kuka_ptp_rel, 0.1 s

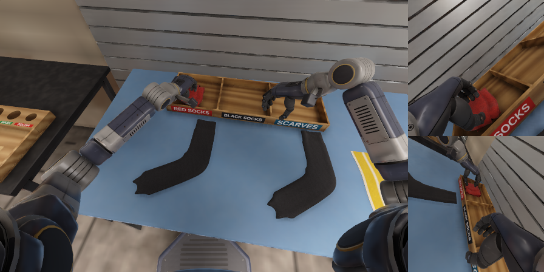R joints 59 63 -64 93 75 -80 -21, 521 -245 927, 0 1 -100, 73 68 0, 48, tips 15 15 124, 21 79 125, 4 78 125, -12 79 121, -28 81 109. L joints 28 53 -69 75 28 -38 23, 675 53 870, 39 -17 -91, -83 36 -42, 36, tips 15 -21 124, 21 -72 125, 4 -72 125, -13 -73 122, -28 -75 109. Torso joints 527. Base. Head 0 55. Camera 107 -1 1377, 57 0 -82, 0 -100 0

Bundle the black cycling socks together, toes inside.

R: PTP_REL {A1 0.90, A2 -0.15, A3 0.10, A4 0.16, A5 0.04, A6 -0.40, A7 -0.57}
L: PTP_REL {A1 -0.31, A2 -0.66, A3 0.53, A4 3.95, A5 -2.21, A6 -3.68, A7 2.05}
L: GRIP(35.4)
